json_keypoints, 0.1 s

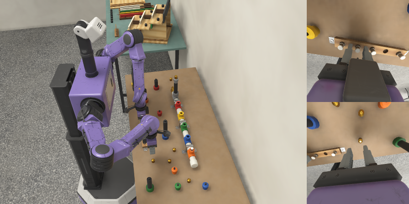R 360 -246 904, 0 0 -100, 15 -99 0, 34. L 289 14 841, 0 0 -100, 15 -99 0, 34. Base. Camera 435 -1176 2146, -4 72 -69, 100 2 -4
{"right": {"points": [359.3, -246.1, 1023.8, 355.6, -219.3, 903.8, 363.8, -272.6, 903.8]}, "left": {"points": [289.6, 13.9, 960.6, 293.2, -13.0, 840.7, 285.0, 40.3, 840.6]}, "base": [0.0, 0.0, 0.000]}

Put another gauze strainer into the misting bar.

{"right": {"points": [359.1, -245.9, 1023.9, 355.3, -219.2, 903.9, 363.5, -272.4, 903.9]}, "left": {"points": [289.5, 14.2, 960.7, 291.3, -1.4, 840.8, 286.7, 29.2, 840.7]}, "base": [0.0, 0.0, -0.001]}
